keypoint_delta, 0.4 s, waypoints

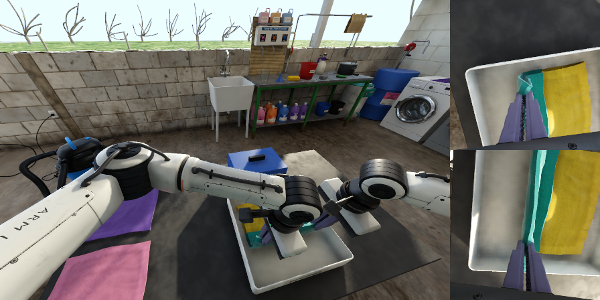R 292 476 236, -4 99 15, -23 -15 96, 5. L 117 476 194, -4 99 15, -23 -15 96, 4. Base. Head 0 37. Camera 571, 0 61 80, 100 0 0

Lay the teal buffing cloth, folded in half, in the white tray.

R504521480500499509502500501 L504521480501500500499500509 B500500500 E496500
